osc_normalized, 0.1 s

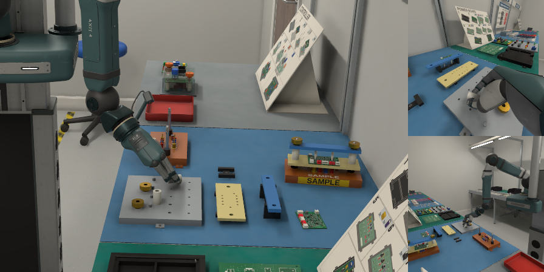R 341 437 37, -16 60 -78, 97 22 -3, 4, tips 15 34 124, 15 62 125, 6 44 70. Base. Camera 1737 320 679, -93 12 -36, 11 99 4

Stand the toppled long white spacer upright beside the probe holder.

[0.001, 0.000, 0.024, 0.000, 0.000, 0.000, 1.00, 0.000, 0.000, 0.000, 0.000, 0.000, 0.000, 0.000, 0.001, -0.011, 0.000, 0.000, 0.000]
